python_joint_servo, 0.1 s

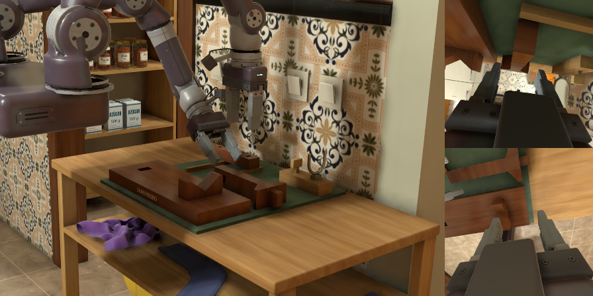R joints 15 18 28 103 0 31 -13, 408 -280 1100, 0 0 -100, -3 -100 0, 61. L joints -18 70 13 73 85 47 33, 490 -126 967, -2 -77 -64, 100 -2 0, 60. Torso joints 878. Base. Camera -572 -1383 1445, 62 74 -27, 77 -64 3
right.servo_j([0.255, 0.308, 0.497, 1.790, 0.000, 0.545, -0.229])
right.gripper.move(0.061)
left.servo_j([-0.319, 1.217, 0.220, 1.276, 1.488, 0.829, 0.570])
left.gripper.move(0.060)
torso.move(0.878)
base.move(0.000, 0.000, 0.000)

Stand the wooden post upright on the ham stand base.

right.servo_j([0.255, 0.309, 0.496, 1.789, 0.000, 0.547, -0.229])
left.servo_j([-0.329, 1.246, 0.218, 1.249, 1.497, 0.824, 0.570])
